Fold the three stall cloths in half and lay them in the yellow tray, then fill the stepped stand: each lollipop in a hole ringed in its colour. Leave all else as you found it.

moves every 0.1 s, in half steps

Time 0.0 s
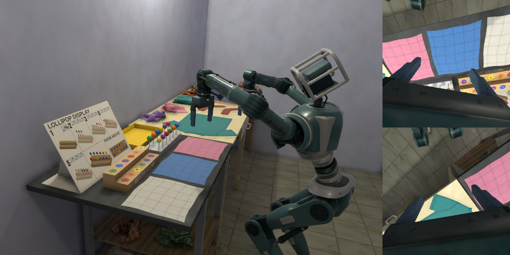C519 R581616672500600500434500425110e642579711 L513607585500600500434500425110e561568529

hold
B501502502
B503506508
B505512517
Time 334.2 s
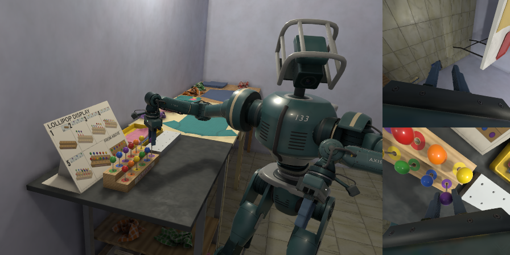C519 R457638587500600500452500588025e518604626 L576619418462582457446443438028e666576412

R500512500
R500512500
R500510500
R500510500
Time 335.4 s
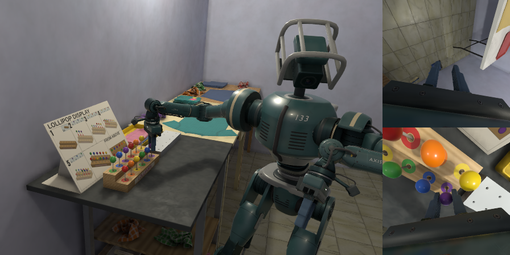C519 R457645587500600500452500588025e520605626 L576619418462582457446443438028e666576412

R500506500
hold
R500508500
R500508500498500499500
R500500500500500500500
hold
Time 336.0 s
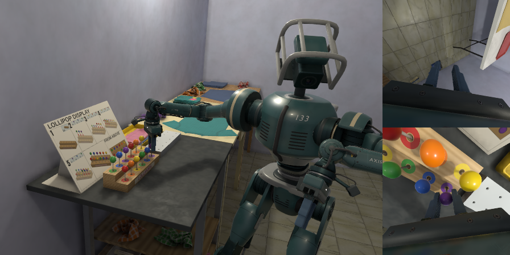C519 R457645587500600500452500588025e520605626 L576619418462582457446443438028e666576412

hold
hold
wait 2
R500500500498500499515
hold
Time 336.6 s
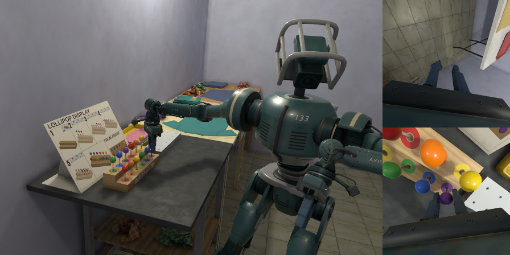C519 R457645587500600499452501588032e520605626 L576619418462582457446443438028e666576412

hold
hold
hold
hold
R500484500
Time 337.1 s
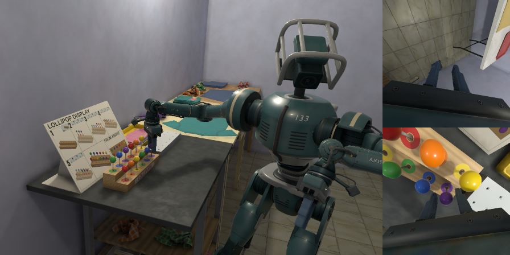C519 R457645587500600499453501588040e520605626 L576619418462582457446443438028e666576412

R500462500
R502440501502502501500
R506430506502502501503
R526448523
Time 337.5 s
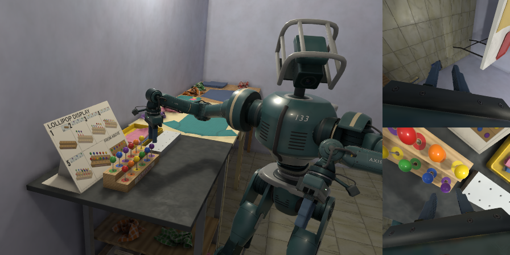C519 R458632588499600500453500588043e518604625 L576619418462582457446443438028e666576412

R548476542501500498509
R560492553501500498500
R562498557500500500518
R563500555
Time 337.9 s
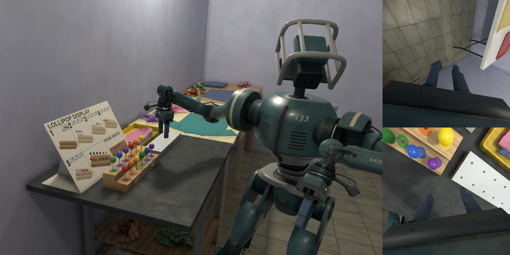C519 R471630599499600500453500588065e530607630 L576619418462582457446443438028e666576412

R562500554501500498528
R562498554
R562498554500500500525
R556500549
